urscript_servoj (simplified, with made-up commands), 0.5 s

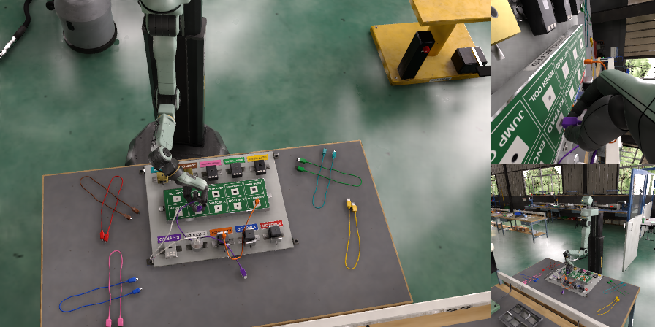R joints -5 3 107 46 -77 -111, 579 195 863, 67 19 -72, -24 97 3, 1, tips 16 44 147, 21 74 151, 9 54 76, -14 51 68. Torso joints 644. Base. Camera 1405 310 2754, -49 3 -87, -9 99 8
servoj([-0.0879, 0.0489, 1.8750, 0.8023, -1.3354, -1.9328])
rq_move(253)
set_thumb([0.016, 0.044, 0.147])
set_index([0.021, 0.074, 0.151])
set_middle([0.009, 0.054, 0.076])
set_ring([-0.014, 0.051, 0.068])
set_torso([0.644])
set_base([0.000, 0.000, 0.0000])

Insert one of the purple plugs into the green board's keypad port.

servoj([-0.0803, 0.0573, 1.8438, 0.7967, -1.3312, -1.9487])
rq_move(255)
set_thumb([0.024, 0.076, 0.133])
set_index([0.029, 0.035, 0.133])
